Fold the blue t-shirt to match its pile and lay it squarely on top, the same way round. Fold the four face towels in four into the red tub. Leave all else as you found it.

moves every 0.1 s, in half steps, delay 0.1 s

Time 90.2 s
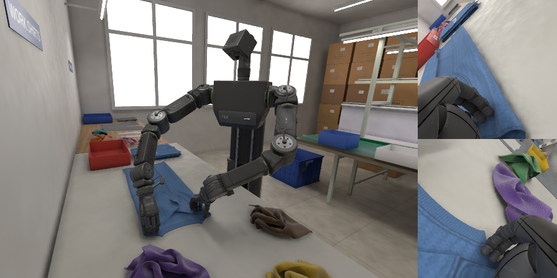C513 R452622413499600502549502413026t513523603i518560605m504562604r489561602l477562592e441538494 L496622436496600508549509413023t513475603i518440605m503438605r489440602l476439592e571551432

R499502507t501513497i500493499m500495500r500497500l500497500 L499502507t501488497i500508499m500505500r500504500l501504500
R499502507t501508498i500494499m500495500r500496500l500496500 L500502506i500507498m500505499r500505500l500505500
R500500508t500506499i500494500m500495500r500495500l500496500 L499502507t500496499i500506499m500504500
R500500508t500505499l500496500 Lt500496499i500506499m500504500r500504500l500504500
R499500510t500505498i499495499m500496499r500496500l500496500 L499500507
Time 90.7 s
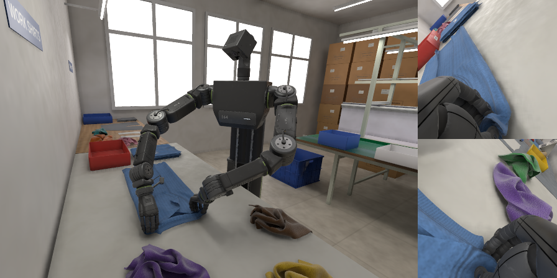C513 R451622414499600501549502413007t514535601i518552604m504556604r489555602l477557592e440538495 L495623438495600508549509413005t513464600i518448604m503445604r489445602l477444592e571552433

R497500509t500506498i499495499m500496499r500496500l500496500 Lt501495499i500505499m500503500r500503500l500503500
R497500509r500496500 L499502507m500503499r500503500
R499500507i500495499l500498500 L499502507t501494498i500504499m500503500l500502500
R497500509t501506498m500498500r500498500l500498500 L499502507i500505499m500503500r500502500l500502500
R497502509i500494499m500498500r500498500 L499502507t501494498r500502500
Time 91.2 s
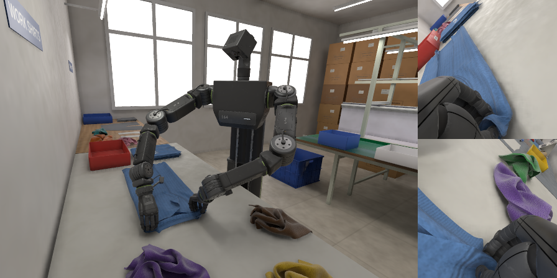C513 R451622415499600501549502413004t513536601i517551604m504553604r489551602l477553592e439538496 L495622438495600508549509413003t513464601i518449604m503447604r489449602l477447592e571552433

R497502509t501507498m500497500 L500502508t501493498m500503500l500502500
R497502509r500498500l500499500 L500502508i499505498r500502500
Rt501508497i500493498m500497499r500498499l500498500 Lt501492497m500503499
Rm500496499r500497499 Li499506499m500503499r500502500l500501500
Rt501508497 Lt501492497
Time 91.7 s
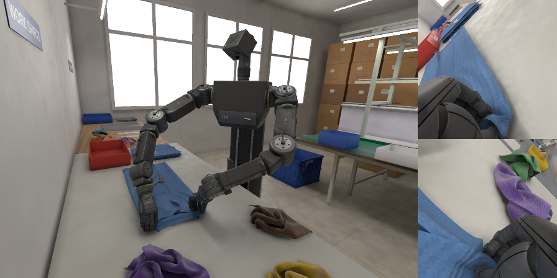C513 R450622416499600501549502413002t514536601i518551605m504551604r489549602l476550592e438538497 L495622439495600508549509413002t513464602i517450604m503449604r489452602l477450592e571552433

hold
Rt501509497l501499500 Lt501491497i500507498m501504499l500501500
Ri500492498 Lt501490496r500501500l500502500
hold
Rt501509496m500496499r500498500l500499500 Lm500504499r500502500
Rt500510496i499491497
hold
Rl500499500
Rt501510496
hold
Li500507498
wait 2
Lt501489496m500504499
R497492509 L499494507499500499500
